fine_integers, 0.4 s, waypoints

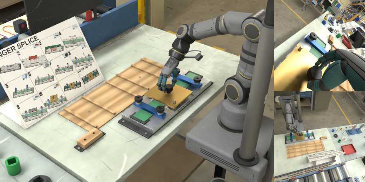R 319 99 69, -1 0 -100, 17 99 0, 39, tips 12 13 105, 20 65 106, 6 65 105. Base. Camera -411 1136 953, 53 -62 -58, -77 -64 -2
31901,9914,6885,-2668,-31233,-31,3923,1221,1324,10462,2023,6512,10566,552,6502,10518,0,0,0

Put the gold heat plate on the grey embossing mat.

30700,9919,12571,-2669,-31237,-30,4290,1224,1172,10462,2023,6738,10567,578,6690,10515,5,-3,0
